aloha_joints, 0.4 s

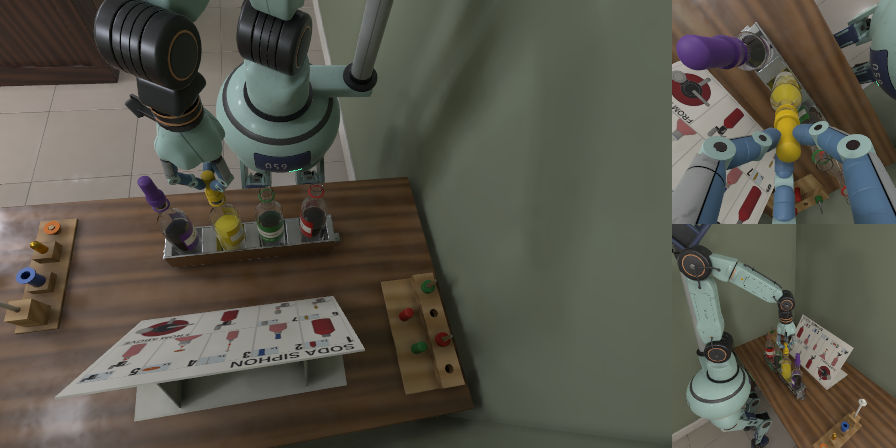R joints 26 -10 128 4 55 -143, 270 -129 303, 0 0 -100, -42 91 0, 13, tips 0 -11 146, 16 9 146, -12 7 145. Torso joints 264. Base. Camera 613 -6 811, -43 15 -89, 12 99 10
[0.452, -0.175, 2.230, 0.078, 0.955, -2.497, 0.09, 0.000, -0.011, 0.146, 0.016, 0.009, 0.146, -0.012, 0.007, 0.145, 0.264, 0.000, 0.000, 0.000]

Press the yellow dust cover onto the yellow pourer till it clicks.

[0.449, -0.143, 2.258, 0.081, 0.894, -2.499, 0.18, 0.000, 0.017, 0.125, -0.021, -0.012, 0.116, 0.020, -0.012, 0.117, 0.263, 0.000, 0.000, 0.000]
